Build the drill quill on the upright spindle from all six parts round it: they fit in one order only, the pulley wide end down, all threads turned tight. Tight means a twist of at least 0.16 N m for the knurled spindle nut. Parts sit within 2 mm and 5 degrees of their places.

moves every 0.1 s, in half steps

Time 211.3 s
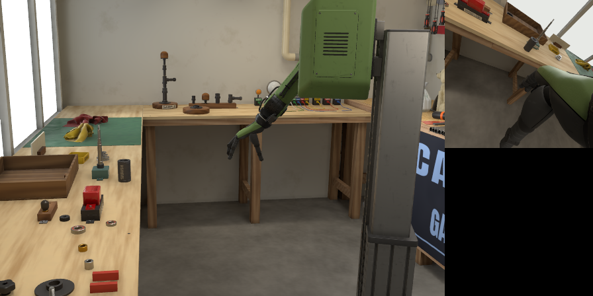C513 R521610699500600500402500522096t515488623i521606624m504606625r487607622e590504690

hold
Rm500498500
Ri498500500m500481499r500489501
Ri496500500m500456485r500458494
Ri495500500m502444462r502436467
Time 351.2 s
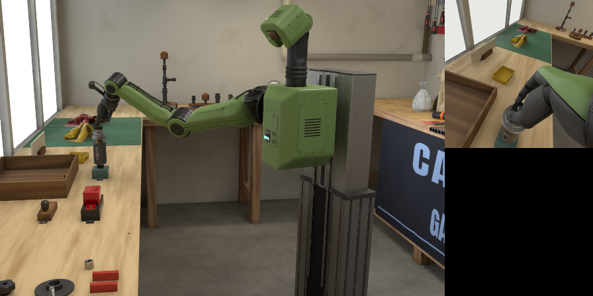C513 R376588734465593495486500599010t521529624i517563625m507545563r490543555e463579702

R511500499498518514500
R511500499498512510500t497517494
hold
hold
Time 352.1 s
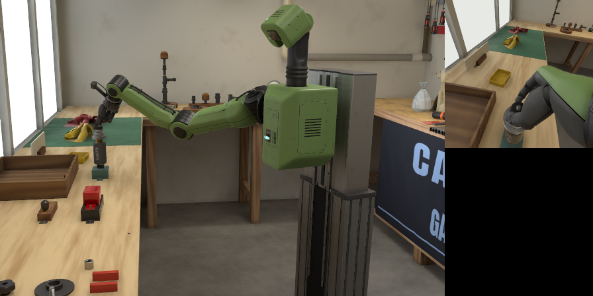C513 R377588734456590498497500600014t521526624i517565626m507545563r490543555e465581704

Rt498497500i500504500
Rt496497500i499505500m500499505r500498505
Rt495497500m500499506r500499505
Ri499503500m500500506r500499505
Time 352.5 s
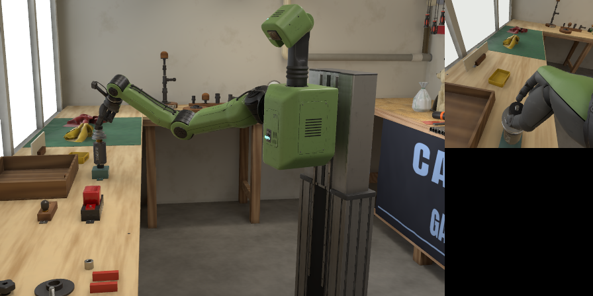C513 R377588734456590499497500600019t519523624i516570626m507544565r490542558e465581704

Ri499501500m500500506r500499506
Rt499500500m500499505r500499505
R500500500500492492500m500499504r500499504
R498498500500484484500r500500502
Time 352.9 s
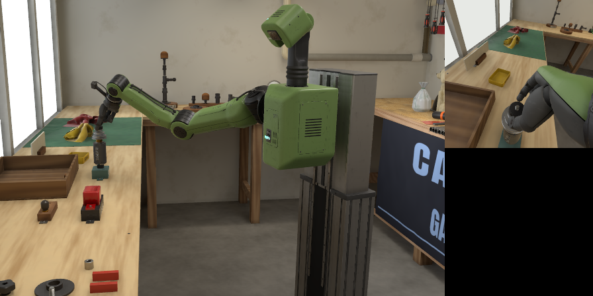C513 R377588734458591498494500600021t515521624i515572626m507543573r490540565e464580703

R498498500503480482500
R498498500503478482500
R496498501504476483500
R496498501504476485500
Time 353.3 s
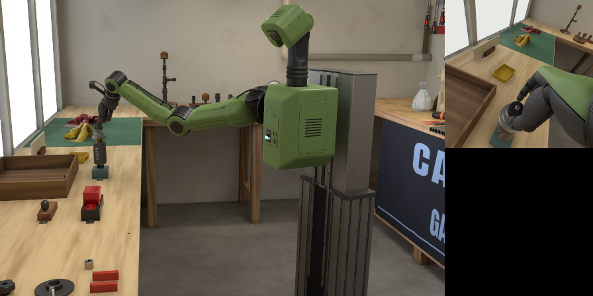C513 R377588734472596494478500597021t515522624i515572626m507543574r490540566e462576702

R496498499503476486500
R498498500505476487500m500500501
R498500500505476487500
R498500500505476487500
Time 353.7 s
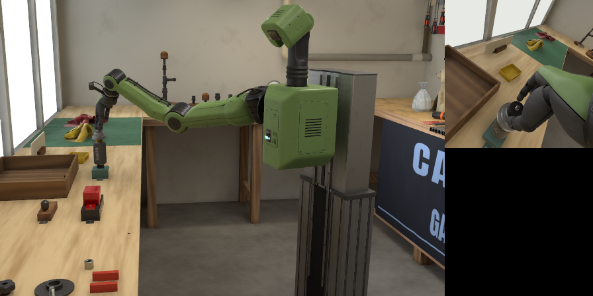C513 R377588734484598493461500592021t515522624i515572626m507543574r490540566e460573700

R498498500507476487500
R498498500507476487500
R496498499507476489500
R497500497507478489500
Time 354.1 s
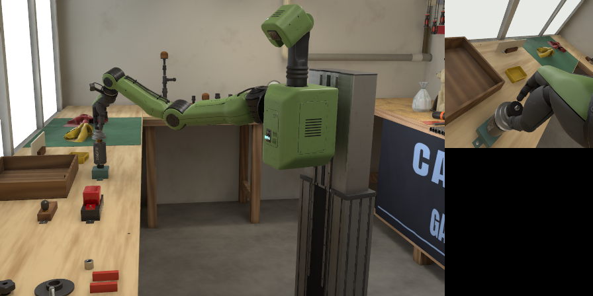C513 R377588735494600496444500583021t515522624i515572626m507543574r490540566e459570699

R499500498504486493500
hold
hold
Rt500504500i500495500
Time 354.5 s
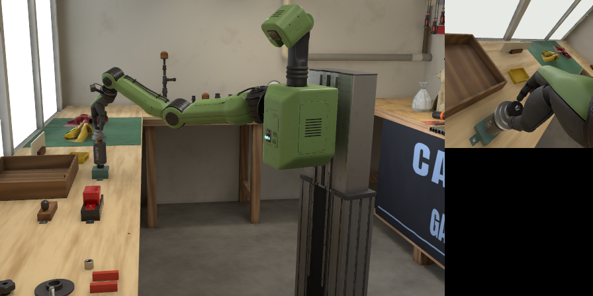C513 R377588734498600497439501579021t515522624i515572626m507543574r490540566e459570699

Rt500511500
Ri500494500
Rt500499500i500494500
Rt500503499i500498499
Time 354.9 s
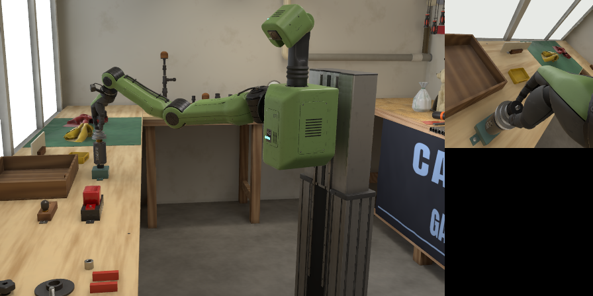C513 R377588734497600497439500579015t515525625i515567626m507543574r490540566e459570699

Rt501510497i501491497m500500499r500500499
Rt501521495i502485495m500500497r500500497
Rt502526492i503480493
Rm500500497r500500497
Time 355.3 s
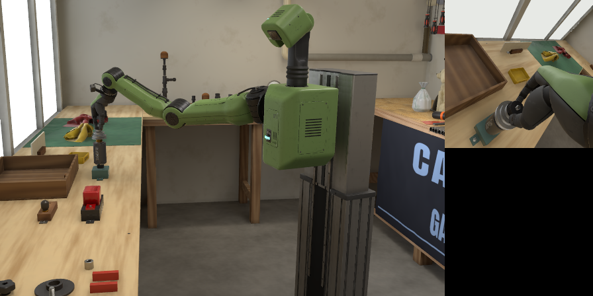C513 R377588734498600497439501579013t515526625i515565625m507543572r490540563e459570699

Rm500500497r500500497
Rt502523493m500500497
R500498502499508506500m500500497r500500497
R501498502496518509500
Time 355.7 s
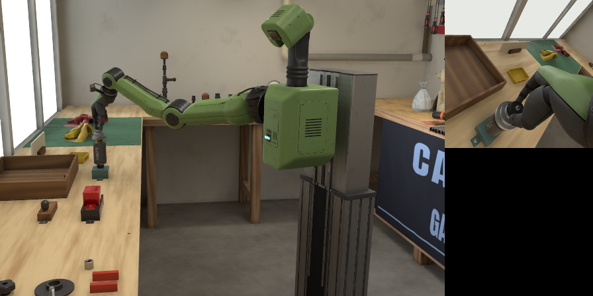C513 R377588734495600497443500582013t514526625i515565625m507544568r490541560e459570699

R501500502493522511500m500500497r500501497
R501500502493522511500
R501498502495522511500t505523493m500500497r500501498
R503500503495522511500
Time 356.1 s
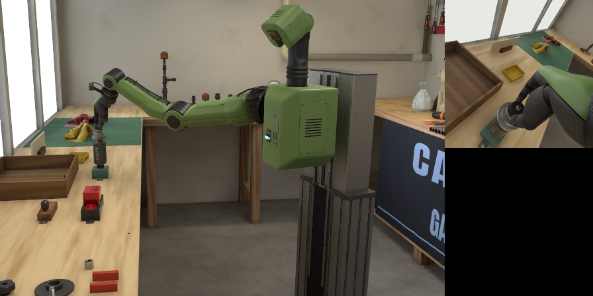C513 R377588734486599493456500590013t511527624i515565625m507544565r490542557e460572700

R503500503495522511500t507523493m500501498r500501499
R503500503495522513500
R503500503495522513500t510523493m500501498r500501499
R503500503497522514500
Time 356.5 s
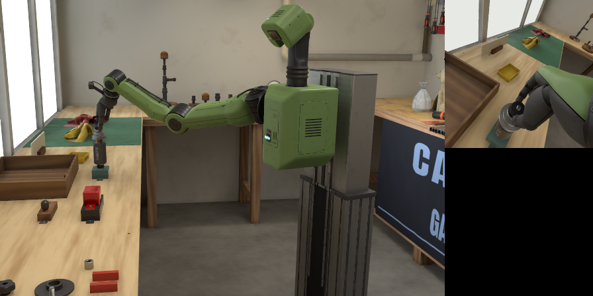C513 R377588734476597492471500596013t509527624i516565625m507545563r490543556e461574701

R506500501497522514500
R506500501497522514500t513523493
R506500501498522516500
R508500502498522516500
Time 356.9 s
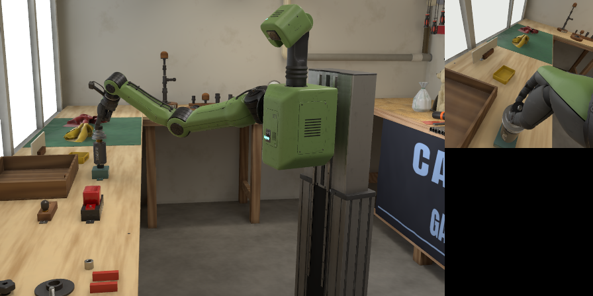C513 R376588734464593495486500599011t519529624i516565625m507545563r490543556e463578702

R510500502498520516500t503521493
R512500501498520514500t498519494
R510498501498512510500
hold
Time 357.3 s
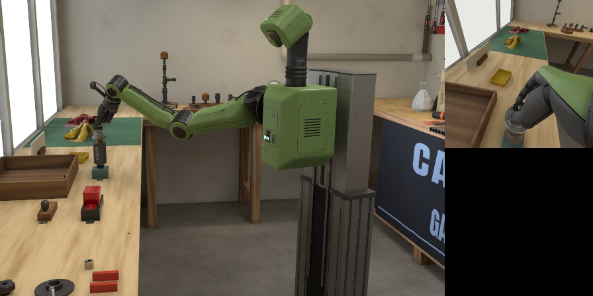C513 R376589734456590498496500600009t520530624i516564625m507545563r490543556e465581703

hold
R510498501500502498500t498514496i501486496
Rt499505499i500495499
Rt500499500i500501500
Rt500498500i500502500
R506498501t499498500i500503500
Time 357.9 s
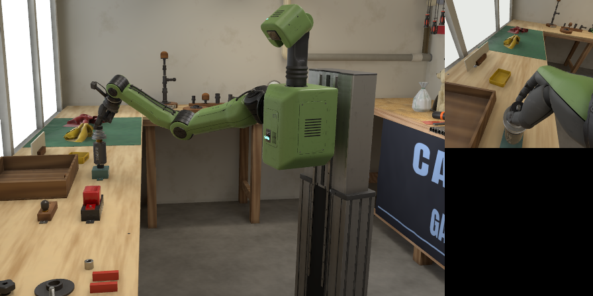C513 R377588734456590498496500600014t522527624i516567625m507545563r490543556e465581704

Rt498497500i500503500
Rt496496500i500504500m500499505r500498504
R500500500500500500500t494496499m500499506r500497506
R500500500t493497499i499502500m499501507r500498508
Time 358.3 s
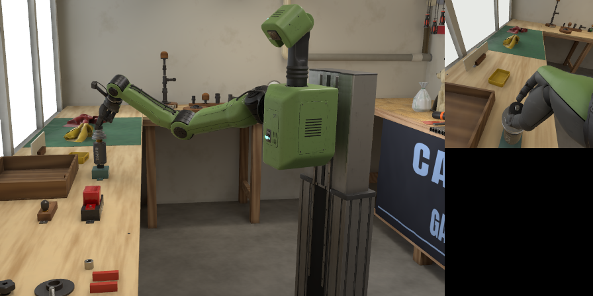C513 R377588735456590499497500600020t518522624i516571625m507544566r490541559e465581704

Rt497499500m499500506
R500498498500498498500m500500505r500500504
R500498498501490490500m500499504
R500498500501482482500m500500502
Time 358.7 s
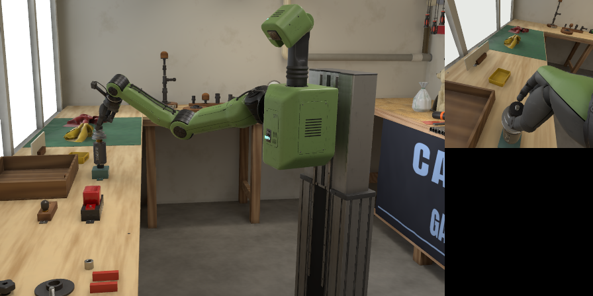C513 R377588734459591497493500600021t515521624i515572625m506544573r490540565e464580703

R498498500503476480500r500500501
R496498499503474480500m500500501
R496498499505474481500
R496498501504472483500
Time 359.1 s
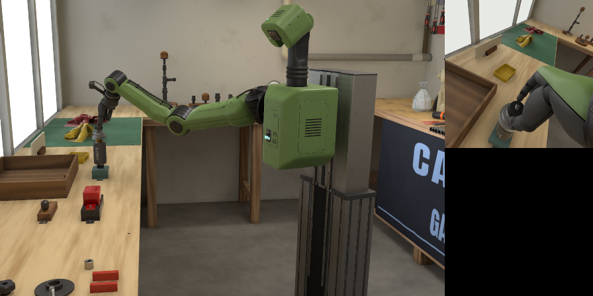C513 R377588734474596493475500597021t515521624i515572625m506543574r490540566e462576701

R496498501506472483500
R498498500506474485500
R498500500504484491500
hold
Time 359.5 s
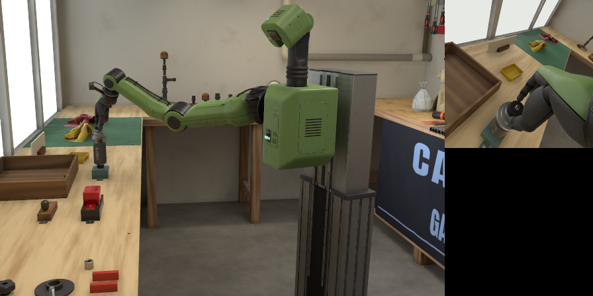C513 R377588734486599493458500591021t515521624i515572625m506543574r490540566e460573700

hold
Rt500505500i500496500
Rt500508500i500492500
Rt501506499i501494499m500500499r500500499
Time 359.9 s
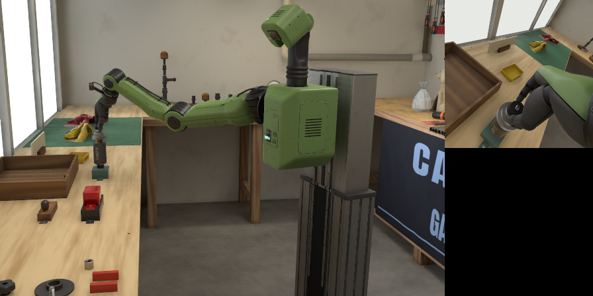C513 R377588734486599493458500591017t515524625i515569625m506543574r490540566e460573700

Rt501513497i501489497m500500497r500500497
Rt502520494i503483494
R500498500t502520494i503482494m500500497r500500497
Rt502521493i503481494m500500497r500500497
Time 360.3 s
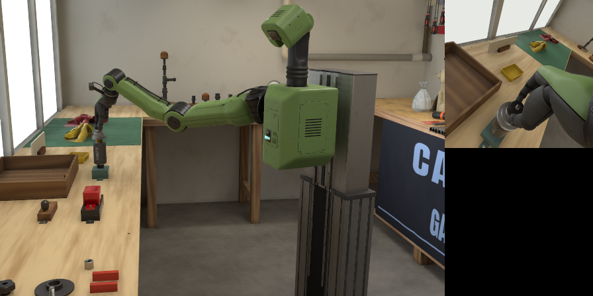C513 R377588734486599493458500591013t515527624i516566625m506543571r490540563e460573700

Rt501514496i501488497m500500497
Rt501512497i501490497m500500497r500500497
R502498500499508504500t500510498i500492498m500500497r500500497
R502498500496516509500t501509498i501493498m500500497
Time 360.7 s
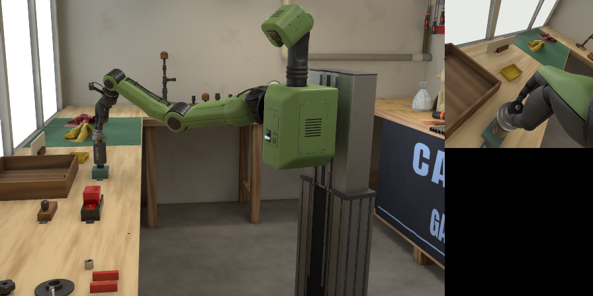C513 R377588734483598493461500592014t515526624i516566625m507544567r490540559e460573700

R504498501495520511500m500500497r500501497
R504500499495520511500m500500497
R504500499497518512500t503511498i501492498m500501498
R504500499497518512500t503512498i500490498m500501498r500501499
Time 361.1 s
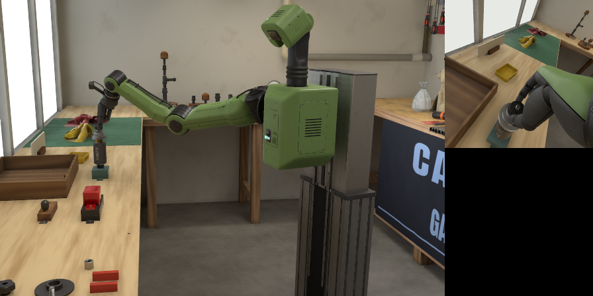C513 R377588734475597493473500596014t513526624i516566625m507544564r490541557e462576701

R504500499497518512500t504514497i501488497r500502499
R504500499497518512500t505516496i501486496m500501499
R504500499498518514500t506518495i502483495
R504500499498518514500t507520494i502482494
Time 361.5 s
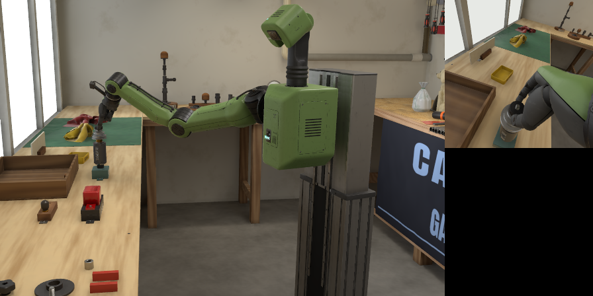C513 R377588734464593496488500599013t511527624i516566625m507545562r490543556e463578702

R504502499498518514500t508520494i503481494
R504502499498516514500
R502500500500510508500t509520494i502481494
R500500500
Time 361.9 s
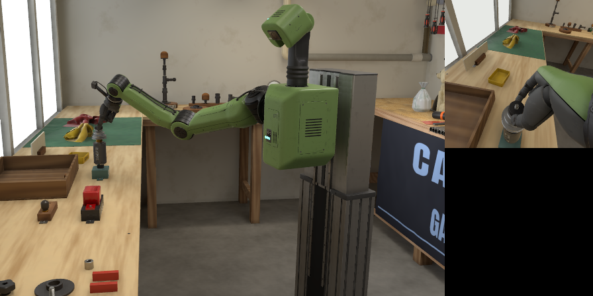C513 R378588734456590499497500600013t511528624i516566625m507545562r490543556e465581704

hold
hold
R500500500501504504500t510523492i503478492
R502502500499510510500t511524492
R502502499499512512500
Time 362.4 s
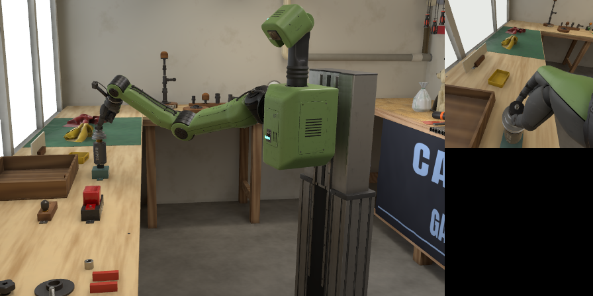C513 R378588734453588500500500600013t511528624i515566625m507545562r490543556e466582704

R502502499501510513500
R502502500501510513500
R502502499501508513500
R502502499500506506500
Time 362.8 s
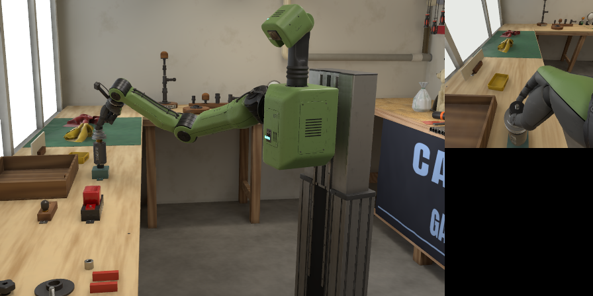C513 R378588734446584503506500600013t513528624i515566625m507545562r490543556e468585706

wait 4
R502500500
hold
hold
Rt505512497i502488497
Rt500501500i500499500
Rt500498500i500502500
Rt501497500i500503500
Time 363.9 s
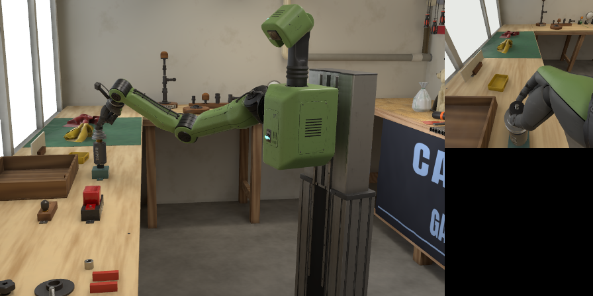C513 R378588734444583504507500600015t513526624i515568625m507545562r490543556e468585706

R502502500t501497500i500503500
Ri500503500
Rt500497500i500501500m500500501r500500501
Rt501498500i500501500m500499505r500498505
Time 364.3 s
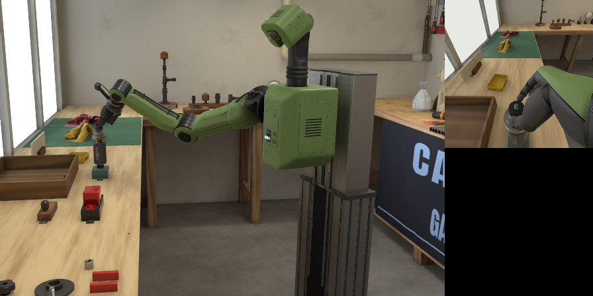C513 R378589734445583504508500600020t514523624i515571625m507545563r490543556e468585706

R500498500500498498500m500498507r500499505
R500498500501494490500m500498507r500499505
R498498501500490485500m500500506r500499505
R498498500500488485500m500500505r500499505
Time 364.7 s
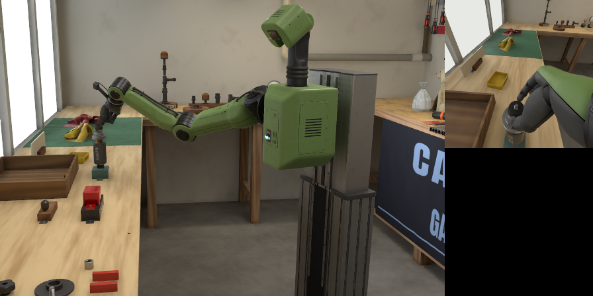C513 R378588734451587501503500600020t514522624i515572625m507543571r490541563e467583705

R498498500500488485500m500500502r500499504
R498498501500486485500m500500502
R498498501502486486500
R498498500502486486500
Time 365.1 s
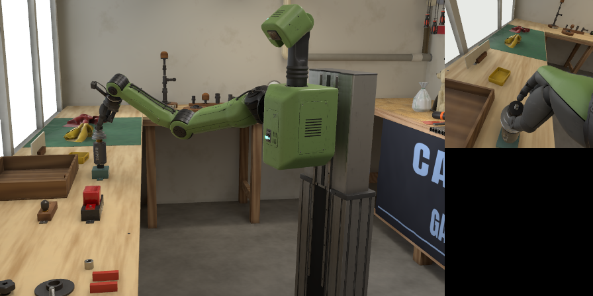C513 R378588734461592497492500600021t514522624i515572625m507543574r490540566e464580703

R498498500501484488500
R498498500501484488500
R498498500501484488500
R498498500503484488500
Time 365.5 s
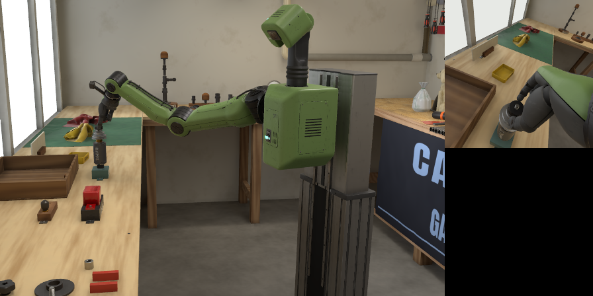C513 R378588734470595494480500598021t514522624i515572625m507543574r490540566e463577702

R498498500502484490500
R498500500502484490500
R498500500502484490500
R498500501502484490500
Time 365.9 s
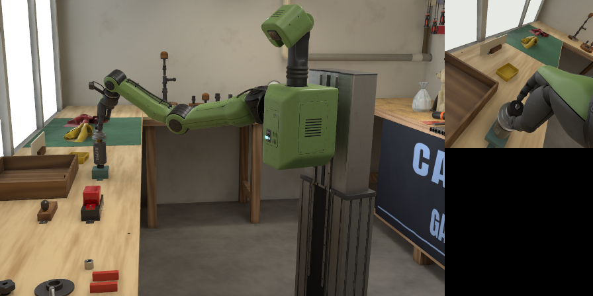C513 R377588734479598493469500595021t514522624i515572625m507543574r490540566e461575701

R498498501504482491500
R498498500504482491500
R499498498504484491500
R498498500504484491500
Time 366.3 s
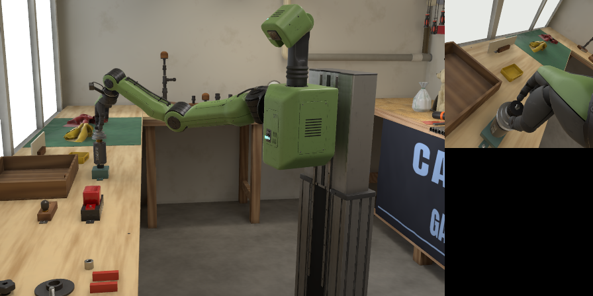C513 R377588734486599493458500591021t514522624i515572625m507543574r490540566e460573700

R498500500504484491500
R498500500504484491500
R499498498504482491500
R499498498506482493500
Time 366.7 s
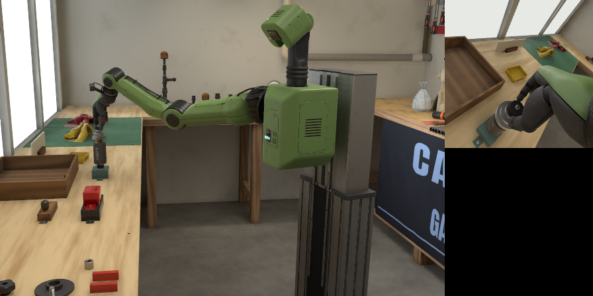C513 R377588734494600496445500583021t514522624i515572625m507543574r490540566e459571699

R499500498506484493500
R498500500506484493500
R498498500506482493500
R499498498506482491500
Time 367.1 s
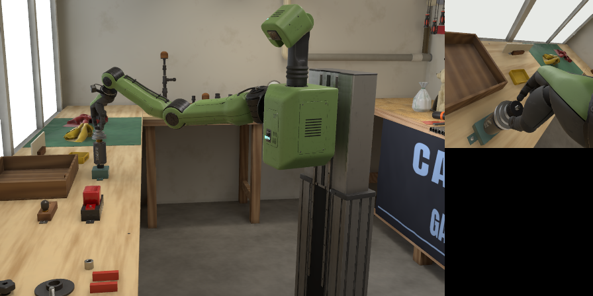C513 R377588734500600500435500576021t514522624i515572625m507543574r490540566e459570699

R500500498506486493500
hold
hold
hold
Rt500507500i500492500
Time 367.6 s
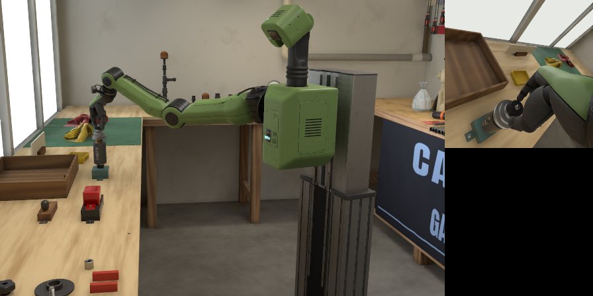C513 R377588734502600502431500573020t514522624i515572625m507543574r490540566e459570699

Rt501503500i501496499
Rt502514498i502486497m500500498r500500498
Rt501504500i501494499m499500500r499500500
Rt501516496i502483496m500500498r500500498
Rt503528490i504472489m500500497r500500497
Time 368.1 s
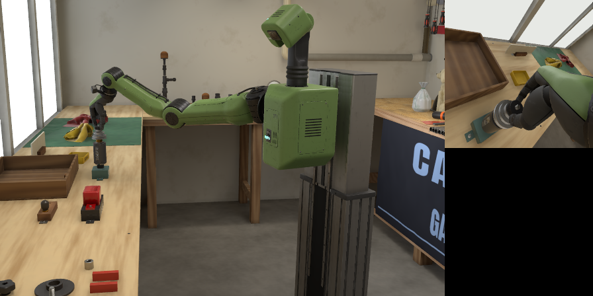C513 R377588734502600502431500573013t515527624i516566625m506543573r490540565e459570699

Rt503532487i505468486
Rt504533487i506468486m500500497r500500497
R500500498498504501500i506468486m500500497r500500497
R500500500494512507500t503529489i505471488m500500497
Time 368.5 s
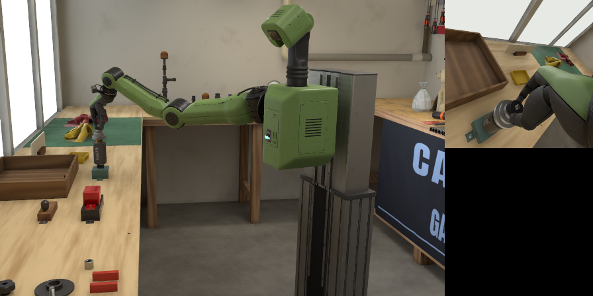C513 R377588734501600501433500574012t514527624i515565625m507544568r490540560e459570699

R500500500494518509500t503521494i504478493m500500497r500501497
R502500500494520509500t503514496i502485496m500500497r500501497
R502500500494520509500t503518495i500481494m500500497
R502500500494520509500t505520494i502479493m500500497r500501498
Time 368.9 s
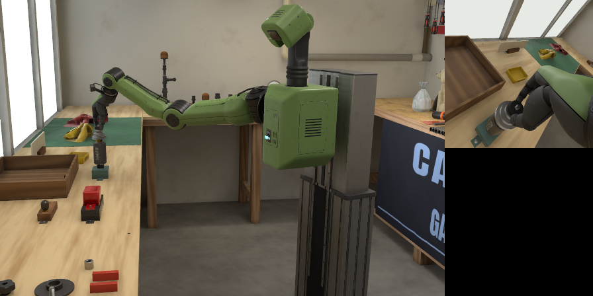C513 R377588734494600496445500583013t512527624i515566625m507544565r490541557e459571699

R502500500493522511500t506523492i503476491m500501498
R504500501493522511500t508527491i504474490r500501499
R504500499496520509500t510530489i505471488m500501499r500501499
R504500499496520509500t511533487i506469486
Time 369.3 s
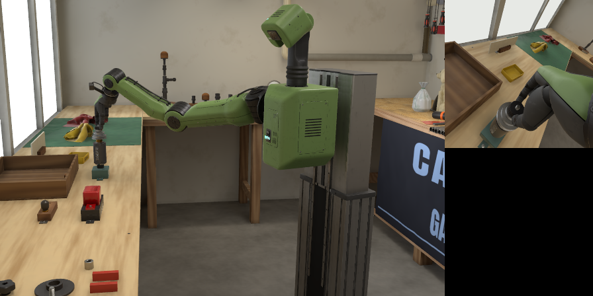C513 R377588734486599493458500591013t510527624i515565625m507545563r490543556e460573700

R504500499496516507500
R502500499499508504500
hold
hold
Rt506517495i502484495
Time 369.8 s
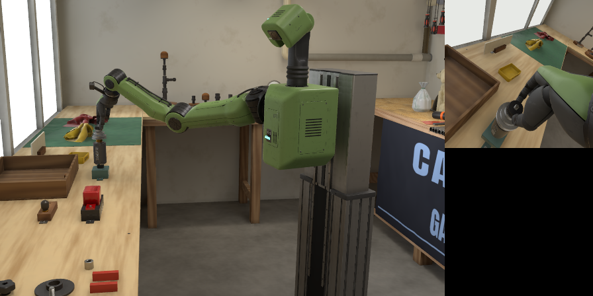C513 R378588734482598493463500593012t510528624i515565625m507545563r490543556e461574701

Rt501500500i500499500
Rt500498500i500501500
Rt500498500i500503500
Rt501497500i501503500
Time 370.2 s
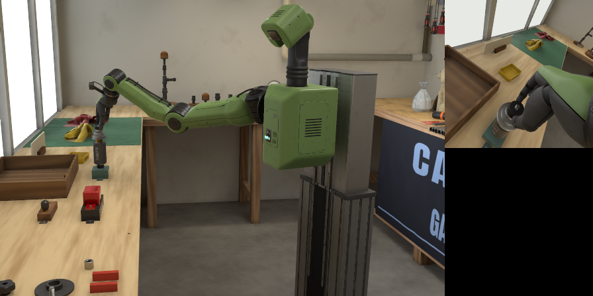C513 R377588734482598493463500593016t509525624i515568625m507545563r490543556e461574701

Rt501497500i501503500
Ri500502500
Rt502498500m500499503r500499503
R498500500500496498500t503499501m500499507r500499505
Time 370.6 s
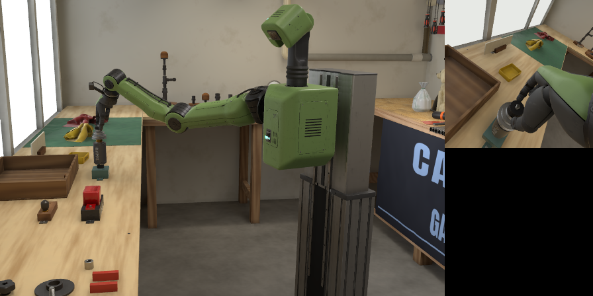C513 R377588734483598493463500593020t511522624i515570625m507544564r490542557e461574700

R494500499501488494500t504500501m500498508r500499505
R495500497501486494500t503508501i500495500m500500509r500498508
R497500497t502511500
Rt501506500i500495500
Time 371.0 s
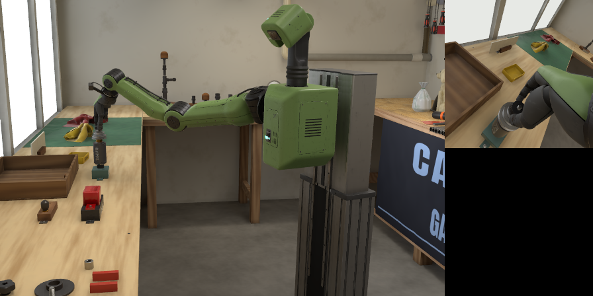C513 R377588734486599493456500590014t514527625i515568626m507543574r490540566e460572700

Rt501507498i501494498
Rt502521493i503479493m500500498r500500498
Rt505535485i506467485m500500497r500500497
Rt505539482i506464483
Rm500500497r500500497
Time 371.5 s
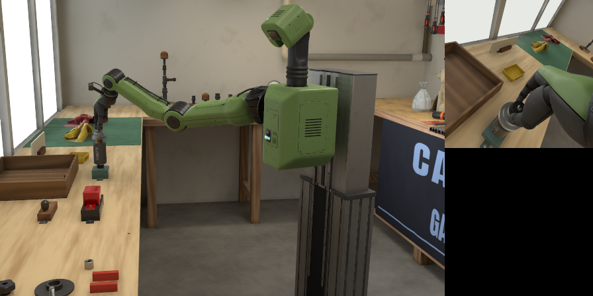C513 R376588734486599493456500590012t515528624i515566625m507544572r490540564e460572700

R503498503500504502500m500500497r500500497
R505498503499510504500i506464483m500500497
R507498504499514506500m500500497r500500497
R511496507499514506500
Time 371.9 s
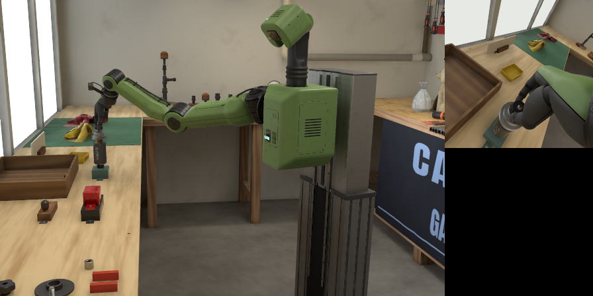C513 R376588733484598493460500592011t514529624i516566625m507544569r490540560e460574700

R513496505497514505500m500500497r500501497
R515496506497512503500
R516496508500510502500m500500497r500501498
R518496509
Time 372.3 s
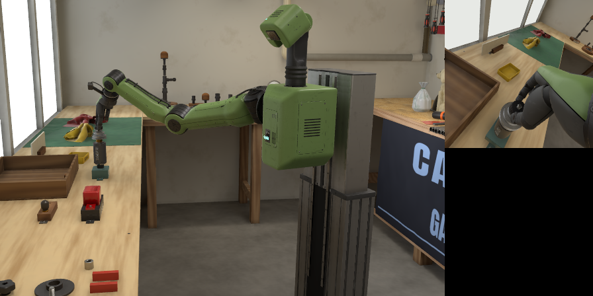C513 R377588733479598493469500595011t513529624i516566625m507544565r490541557e461575701

R518496509500506498500
Rt506536483m500501498r500502499
hold
hold
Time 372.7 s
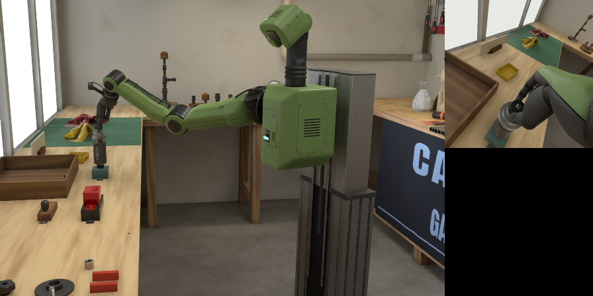C513 R377588734479598494470500595012t515529624i517567625m507545563r490543556e461575701

R518494509498506500500
R520494509498508500500
R518494509500506500500
R513494505
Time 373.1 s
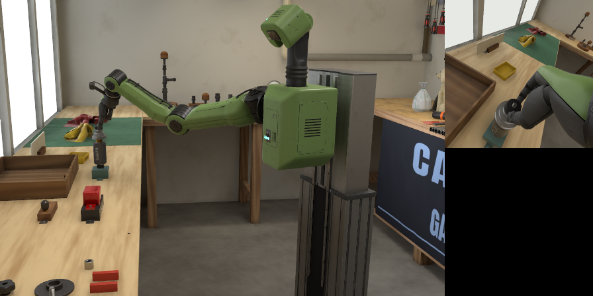C513 R379588735479598494473500596011t520528624i515564625m507545562r490543556e462576702

Rt499539482i506467484
R493498494500500502500t506525488i505476487
R492504490t506522489
Rt503488506i498510504m499499512r500497510
